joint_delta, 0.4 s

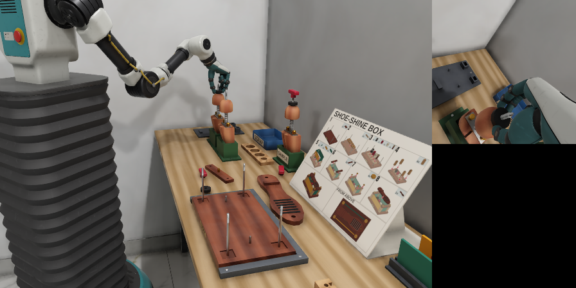R joints 35 3 83 -8 -82 16, 605 -283 256, 0 0 -100, 95 -31 0, 26, tips 15 27 124, 24 68 125, 5 69 125, -10 40 61, -21 40 55. Torso joints 453. Base. Camera -699 -1090 536, 80 50 -33, 53 -85 -1

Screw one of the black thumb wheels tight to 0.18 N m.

R520454441336478711484t503527490i499487497m500487495r500501497l500501497 B500500500
